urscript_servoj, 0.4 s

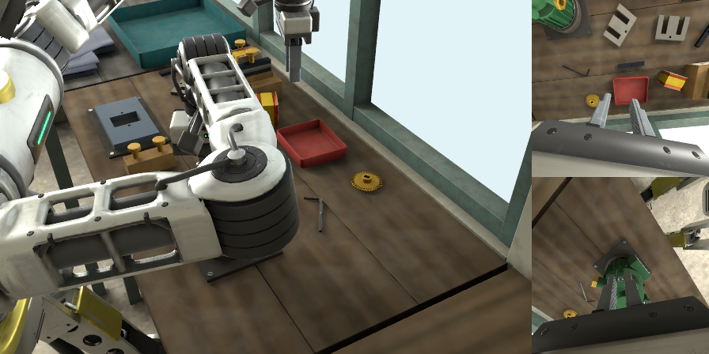R joints 97 5 -88 104 -82 90 -164, 317 62 162, 0 0 -100, -99 12 0, 15. L joints 121 54 -116 89 108 -90 31, 474 321 216, 0 0 -100, 0 100 0, 34. Torso joints 374. Base. Camera 326 -605 679, 8 79 -60, 99 -12 -3
servoj([1.7013, 0.0789, -1.5425, 1.8149, -1.4321, 1.5759, -2.8573]) # right
rq_move(221) # right
servoj([2.1114, 0.9424, -2.0256, 1.5487, 1.8815, -1.5760, 0.5387]) # left
rq_move(177) # left
set_torso([0.374])
set_base([0.000, 0.000, 0.0000])

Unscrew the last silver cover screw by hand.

servoj([1.7377, 0.0683, -1.5328, 1.7873, -1.3951, 1.5811, -2.4895]) # right
rq_move(209) # right
